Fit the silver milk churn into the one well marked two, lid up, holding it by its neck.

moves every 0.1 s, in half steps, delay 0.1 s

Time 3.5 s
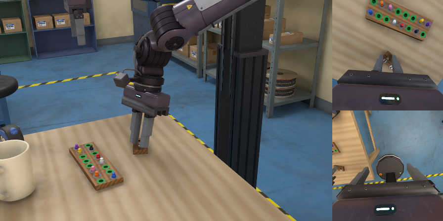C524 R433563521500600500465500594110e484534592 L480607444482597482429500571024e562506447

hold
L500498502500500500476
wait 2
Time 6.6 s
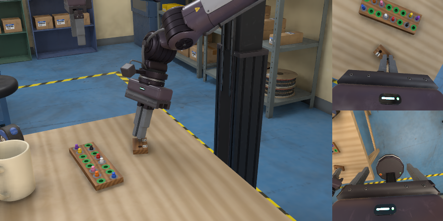C524 R433563522500600500465500594110e484534592 L479607452477595477430500571005e565506448

L502504502505498493500
L502502502
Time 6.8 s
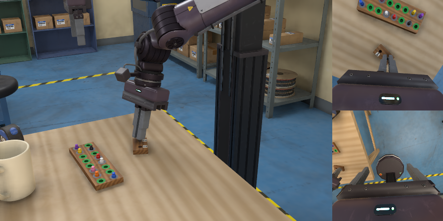C524 R433563521500600500465500594110e484534592 L479607452481597482429500571005e563508450

hold
hold
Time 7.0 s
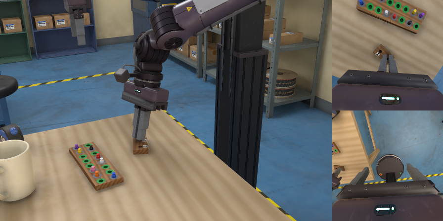C524 R433563522500600500465500594110e484534592 L479607452482597482429500571005e563509450

hold
L502500502500500500525
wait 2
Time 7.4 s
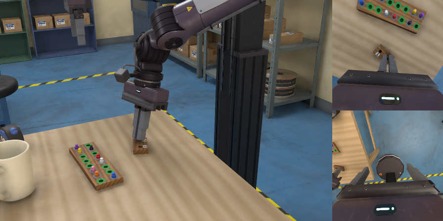C524 R433563522500600500465500594110e484534592 L479607452482597482429500571005e563509450

hold
hold
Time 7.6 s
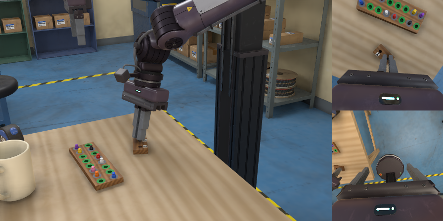C524 R433563521500600500465500594110e484534592 L479608452482597482429500571012e563509450

hold
L500496502
